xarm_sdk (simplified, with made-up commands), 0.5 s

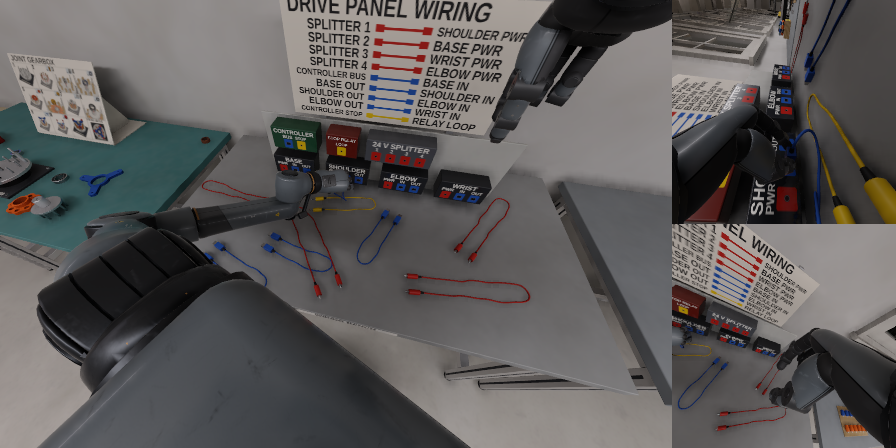R 437 26 444, 0 0 -100, 100 0 0, 16, tips 17 24 124, 26 69 125, 6 44 75, -13 40 67. L 583 342 53, 73 19 -65, -48 83 -29, 3, tips 16 -33 123, 25 -59 125, 6 -45 63, -14 -43 56. Base. Head 35 54. Camera 110 43 584, 49 34 -80, 58 -82 0
right.set_servo_cartesian([436.9, 25.9, 444.2, -179.9, 0.0, 90.0])
right.set_gripper_position(143)
right.move_thumb(17.1, 23.8, 123.8)
right.move_index(25.5, 68.9, 124.7)
right.move_middle(5.6, 44.1, 75.3)
right.move_ring(-13.1, 40.1, 67.0)
left.set_servo_cartesian([582.6, 341.7, 52.8, -156.1, 44.3, -132.9])
left.set_gripper_position(22)
left.move_thumb(16.5, -33.2, 123.2)
left.move_index(24.6, -59.4, 124.7)
left.move_middle(5.6, -45.0, 63.4)
left.move_ring(-13.6, -43.3, 56.2)
base.move(0.0, 0.0, 0.0)
head.move(35.2, 53.5)

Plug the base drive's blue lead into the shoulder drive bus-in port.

right.set_servo_cartesian([437.2, 25.9, 444.3, -179.9, 0.0, 90.0])
right.move_thumb(17.1, 23.9, 123.8)
right.move_index(25.4, 69.2, 124.8)
right.move_middle(5.6, 44.1, 75.4)
right.move_ring(-13.1, 40.1, 67.1)
left.set_servo_cartesian([597.0, 349.7, 52.4, -158.6, 45.5, -136.7])
left.set_gripper_position(1)
left.move_thumb(18.5, -42.2, 121.2)
left.move_index(23.5, -50.4, 121.6)
left.move_ring(-13.5, -43.4, 56.2)
